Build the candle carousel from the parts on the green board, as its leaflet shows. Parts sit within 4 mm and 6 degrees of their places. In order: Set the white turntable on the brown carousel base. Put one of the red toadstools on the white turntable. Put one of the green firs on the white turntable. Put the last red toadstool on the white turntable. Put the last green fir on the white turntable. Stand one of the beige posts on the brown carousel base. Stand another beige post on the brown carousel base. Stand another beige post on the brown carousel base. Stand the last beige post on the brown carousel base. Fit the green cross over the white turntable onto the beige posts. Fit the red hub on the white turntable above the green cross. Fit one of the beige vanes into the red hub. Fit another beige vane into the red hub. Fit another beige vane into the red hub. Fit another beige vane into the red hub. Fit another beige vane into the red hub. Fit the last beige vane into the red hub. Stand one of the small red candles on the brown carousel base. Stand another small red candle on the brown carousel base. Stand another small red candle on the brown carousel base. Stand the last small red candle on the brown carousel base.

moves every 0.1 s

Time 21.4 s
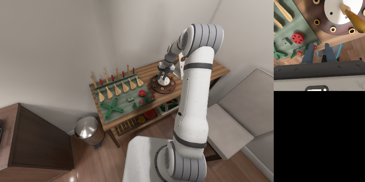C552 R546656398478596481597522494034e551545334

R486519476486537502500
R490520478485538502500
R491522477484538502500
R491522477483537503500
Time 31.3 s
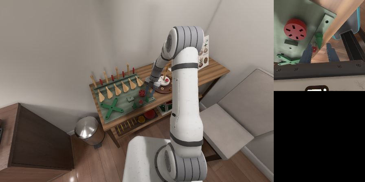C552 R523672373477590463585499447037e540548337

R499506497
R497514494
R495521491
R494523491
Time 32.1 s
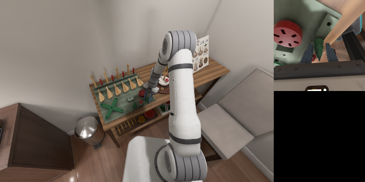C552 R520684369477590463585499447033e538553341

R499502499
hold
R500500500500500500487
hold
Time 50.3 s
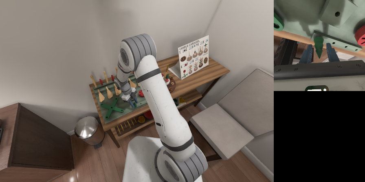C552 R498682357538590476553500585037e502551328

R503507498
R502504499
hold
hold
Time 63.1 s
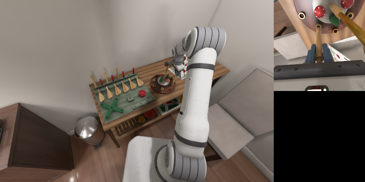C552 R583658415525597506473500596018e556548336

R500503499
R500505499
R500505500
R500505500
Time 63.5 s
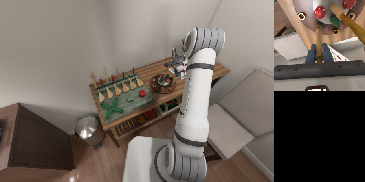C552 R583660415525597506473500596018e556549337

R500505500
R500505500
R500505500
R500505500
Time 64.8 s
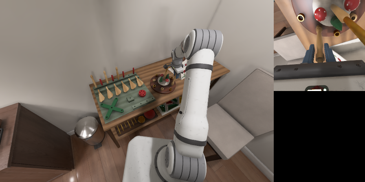C552 R583664415525597506473500596026e556551338

R497486499
R494476499
R491466497
R488465495500499500500
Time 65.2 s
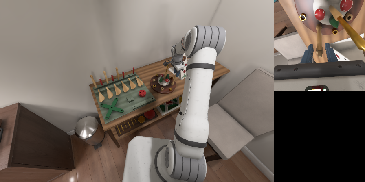C552 R580655414525597507473500596032e555546334

R483472491499497500500
R473483486498493501500
R459491481498487501500
R447495481498482502500
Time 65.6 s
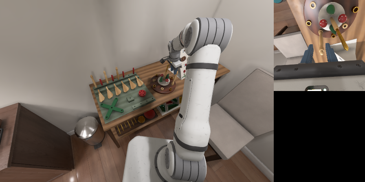C552 R569646409523597508463502593032e549538327

R440497490498481502500
R438499502499481501500
R437500511500481501500
R436500514500482501500
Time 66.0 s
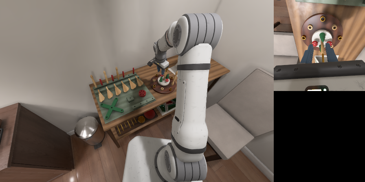C552 R543645408519597512439502579032e538536324

R437500515500482501500
R437500515500482501500
R437500515500482501500
R436500514501481500500
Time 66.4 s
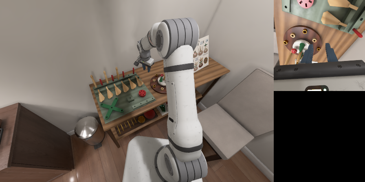C552 R517645414515598516420502560032e527540328

R436501514501481500500
R436501514501482500500
R437501514501482501500
R437501514501482501500
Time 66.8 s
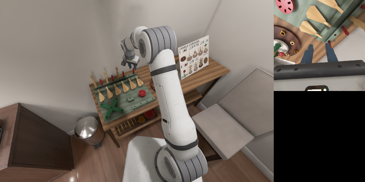C552 R489646420510597521407502537032e515547331

R437500515501482501500
R441502514502483500500
R449504512502485500500
R461504509501488501500
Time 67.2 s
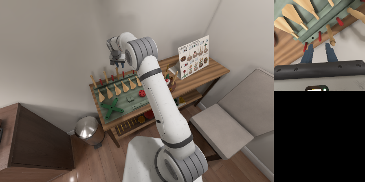C552 R465647425505597524401502513032e504558335

R475505507501492501500
R487506504501496501500
R494505502
R498503501
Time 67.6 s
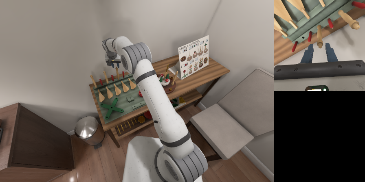C552 R457649427502597525400501505032e500563337

hold
R500500500
R500500500500499500500
hold
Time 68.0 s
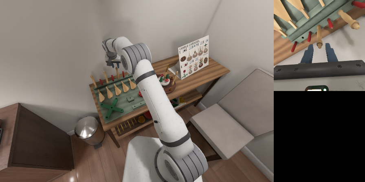C552 R457649428501597525400500505032e500563337

R500500500500500500500
R500503501
R500512503
R501523506
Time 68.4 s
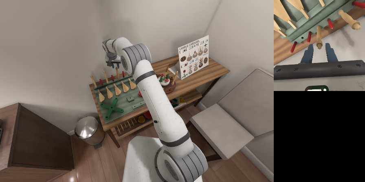C552 R457651428501597525400500505032e500565338

R501531508
R501531508
R500524506
R500516504500500500493
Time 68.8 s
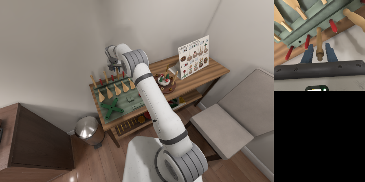C552 R457664431502597525400500505032e499573341

R500509502
R500504501
hold
R500500500501500500485
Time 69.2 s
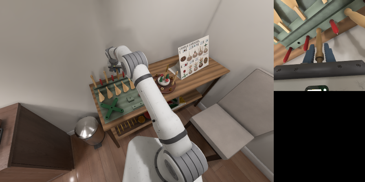C552 R457666432502597525400500505025e498575342

hold
R500500500500500500500
hold
R500500500500500500492
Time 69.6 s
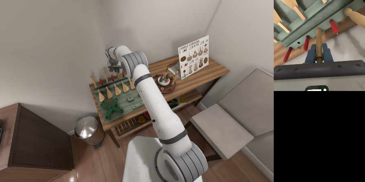C552 R457666432502597525400500505018e498575342

hold
hold
R500492500
R501483500
R501475499
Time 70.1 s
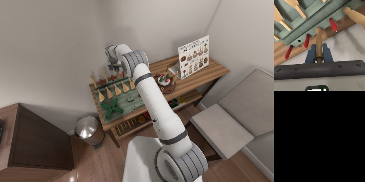C552 R457662432502597526400500505018e499573342

R504474498499501500500
R516477497497503500500
R531480496495506500500
R547485496494510500500
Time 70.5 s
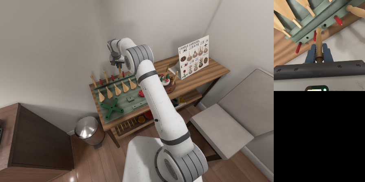C552 R466653431503598521401501511018e503566340

R556490499495512499500
R560495507497513499500
R560498515500513499500
R560501519502513499500
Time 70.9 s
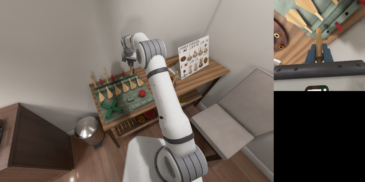C552 R491651435507598517404502529018e514561342

R560502518503512499500
R561503513502512499500
R562502509502512498500
R563503506501512498500
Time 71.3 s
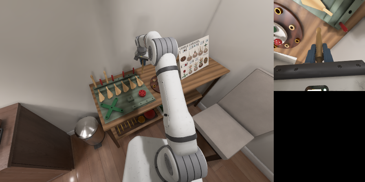C552 R517652440512598518411502546018e526561345

R562503503501511499500
R562504502501511500500
R562503502501511500500
R562503501501511499500
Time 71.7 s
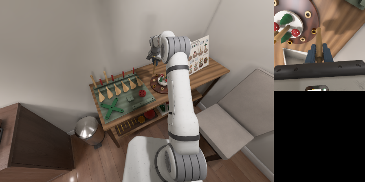C552 R544654442515597517420502560018e538560346

R560504500502511499500
R551504499502509499500
R541505498502507500500
R527506498501505500500
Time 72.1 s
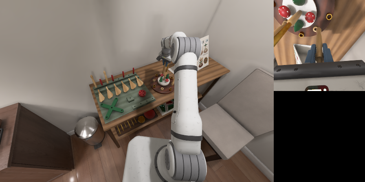C552 R564656441517597518428500569018e548561346

R517506499
R508504500500501499500
R504503500
hold
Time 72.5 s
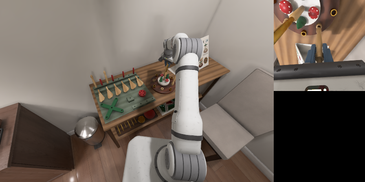C552 R567658441518597517429501570018e550562347

hold
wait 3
R500502500
R500503500
R500504500
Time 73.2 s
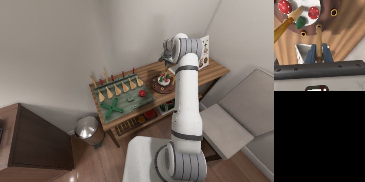C552 R567659441518597517429501570018e550563347

R500503500
R499503500
R500503500
R500504500
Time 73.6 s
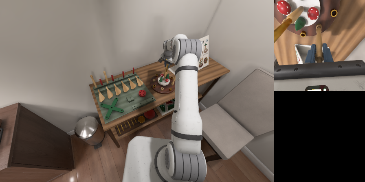C552 R567660442518597517429501570018e550563348

R500505499
R500506499
R500505500
R500505500
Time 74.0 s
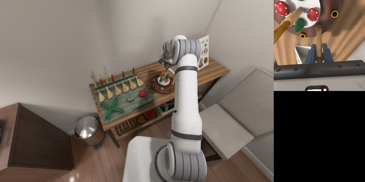C552 R567662442518597518429501570018e550564348

R500504500
R500503500
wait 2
R500501500500500500510
R500501500501500500507
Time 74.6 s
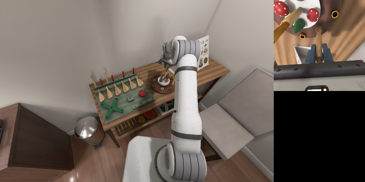C552 R567663442518597517429501570018e550565349

hold
hold
hold
hold
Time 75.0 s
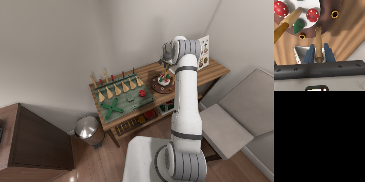C552 R567664442518597518429500570025e550565348

R499494499500500500508
R498486497
R496476495
R494467493
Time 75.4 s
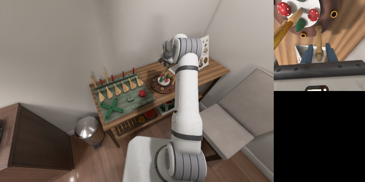C552 R566658441518597518429500570033e550561346

R490466493
R485472493499499500500
R474482492499496500500
R458490490498493501500
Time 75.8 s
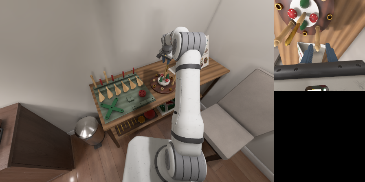C552 R559647437518597518427501568033e546554341

R446494488498490501500
R440497487498489500500
R439498488499489500500
R438498489499489501500
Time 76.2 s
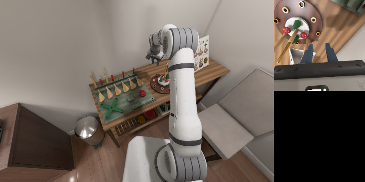C552 R535645432515597518418502557033e536549338

R438499490499489501500
R438499491500489501500
R438500491500489501500
R438499490500489501500
